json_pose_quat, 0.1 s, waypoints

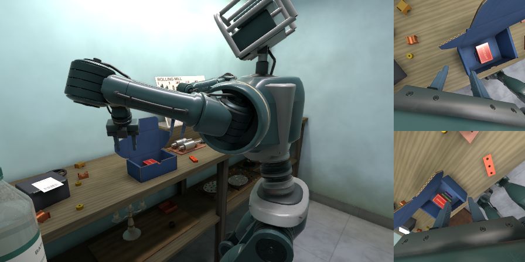R 418 -102 156, 13 18 -98, -77 -60 -21, 40. L 502 130 153, 21 -27 -94, -80 -61 -1, 50. Base. Camera -123 724 449, 45 -85 -27, -88 -47 0
{"right": {"position": [0.418, -0.102, 0.156], "rotation": [0.109, -0.893, 0.435, -0.021], "gripper": 0.040}, "left": {"position": [0.502, 0.130, 0.153], "rotation": [0.072, 0.882, -0.438, 0.158], "gripper": 0.050}, "base": [0.000, 0.000, 0.000]}

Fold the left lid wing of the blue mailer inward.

{"right": {"position": [0.427, -0.116, 0.171], "rotation": [0.175, -0.803, 0.570, 0.017]}, "left": {"position": [0.519, 0.137, 0.165], "rotation": [0.100, 0.788, -0.578, 0.188]}}
